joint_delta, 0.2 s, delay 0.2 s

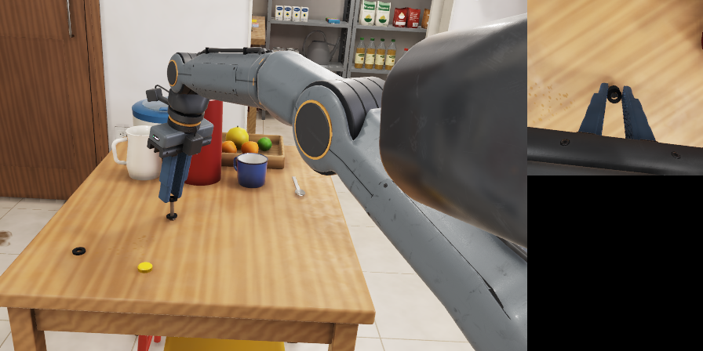R joints -33 60 38 5 68 -19, 819 488 811, 16 19 -97, 77 -64 0, 23. Torso joints 438. Camera -132 313 1250, 93 -2 -38, 0 -100 6

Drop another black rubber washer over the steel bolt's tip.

R500501509501489499490
